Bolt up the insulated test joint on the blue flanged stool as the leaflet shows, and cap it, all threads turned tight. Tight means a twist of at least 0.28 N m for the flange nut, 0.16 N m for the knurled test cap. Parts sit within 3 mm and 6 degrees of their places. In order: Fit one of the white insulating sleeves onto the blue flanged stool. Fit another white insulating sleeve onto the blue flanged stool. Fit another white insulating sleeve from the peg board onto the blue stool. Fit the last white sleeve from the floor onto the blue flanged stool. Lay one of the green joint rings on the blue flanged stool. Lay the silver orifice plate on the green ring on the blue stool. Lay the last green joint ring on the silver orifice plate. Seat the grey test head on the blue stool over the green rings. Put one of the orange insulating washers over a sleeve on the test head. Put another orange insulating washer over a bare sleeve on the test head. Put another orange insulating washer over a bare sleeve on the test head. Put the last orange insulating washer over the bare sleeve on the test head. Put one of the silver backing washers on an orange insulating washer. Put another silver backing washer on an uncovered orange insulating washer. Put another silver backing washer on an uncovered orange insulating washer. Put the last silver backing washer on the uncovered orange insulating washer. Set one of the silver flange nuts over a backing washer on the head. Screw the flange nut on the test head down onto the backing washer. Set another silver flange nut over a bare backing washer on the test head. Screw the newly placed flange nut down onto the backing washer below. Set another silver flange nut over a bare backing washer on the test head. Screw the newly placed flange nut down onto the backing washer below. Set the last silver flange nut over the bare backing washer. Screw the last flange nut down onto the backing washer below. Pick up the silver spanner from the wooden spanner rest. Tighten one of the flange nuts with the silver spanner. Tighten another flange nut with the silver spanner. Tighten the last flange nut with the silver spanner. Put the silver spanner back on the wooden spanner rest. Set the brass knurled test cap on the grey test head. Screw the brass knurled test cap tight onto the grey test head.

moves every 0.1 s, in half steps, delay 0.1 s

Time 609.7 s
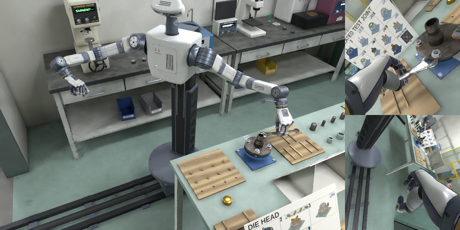C537 R357728595495597475598500480022t516521607i517572608m507544574r490540566l478539560e374697675 L643750535500600500473500596014t514467624i524438625m506437625r490457556l478458551e595718627

L488498530500470500500t504478491i498510497m500510496
L490498520500478500500
L495500511500488500500
hold
hold
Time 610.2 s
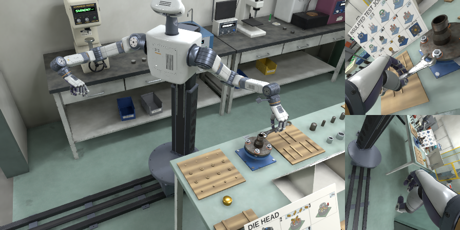C537 R357728595495597475598500481022t516521607i517572608m507544574r490540566l478539560e374697675 L641750541500600500454500589014t516466624i523437625m506437625r490457556l478458551e589721630

hold
hold
hold
hold
L493498497500502500500t501479492i499512496
L488498492500504500500
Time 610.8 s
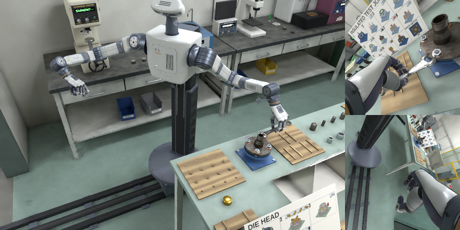C537 R357728595495597475598500481022t516521607i517572608m507544574r490540566l478539560e374697675 L641750541500600500454500589014t516466624i523437625m506437625r490457556l478458551e589720630

L486498489
L489498490500502500500
hold
L494498495
hold
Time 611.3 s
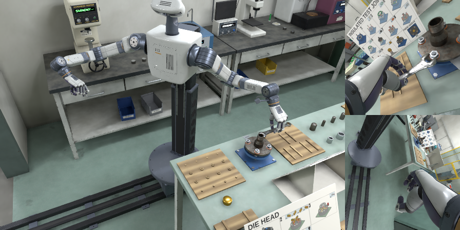C537 R357728595495597475598500481022t516521607i517572608m507544574r490540566l478539560e374697675 L640750539500600500456500590014t514467624i524437625m506437625r490457556l478458551e589721630

hold
L501498507
L508498515
L510498516
hold
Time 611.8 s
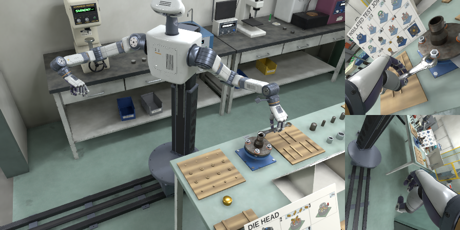C537 R356728595495597475598500480022t516521607i517572608m507544574r490540566l478539560e374697675 L641750541500600500456500590014t515467624i524437625m506437625r490457556l478458551e589720631

hold
L500500500t503479492
hold
hold
hold
